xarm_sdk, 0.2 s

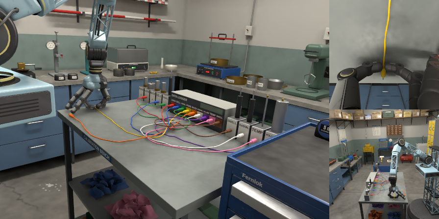R 605 348 857, -3 1 -100, -98 19 3, 3, tips 0 -15 158, 30 120 161, 0 11 160, -30 125 157. Base. Camera -106 -686 1242, 74 61 -29, 65 -76 6
arm.set_servo_cartesian([604.8, 348.0, 856.6, 178.2, 0.0, -101.1])
arm.set_gripper_position(16)
arm.move_thumb(0.0, -15.4, 158.3)
arm.move_index(30.3, 120.5, 160.8)
arm.move_middle(0.0, 10.8, 160.1)
arm.move_ring(-30.3, 124.7, 156.6)
base.move(0.0, 0.0, 0.0)

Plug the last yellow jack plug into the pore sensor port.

arm.set_servo_cartesian([605.0, 348.1, 856.5, 178.2, 0.0, -101.1])
arm.set_gripper_position(0)
arm.move_thumb(0.0, -11.4, 158.3)
arm.move_index(30.3, 125.2, 156.3)
arm.move_middle(0.0, 7.2, 160.1)
arm.move_ring(-30.3, 125.5, 156.1)
base.move(0.1, 0.0, 0.0)
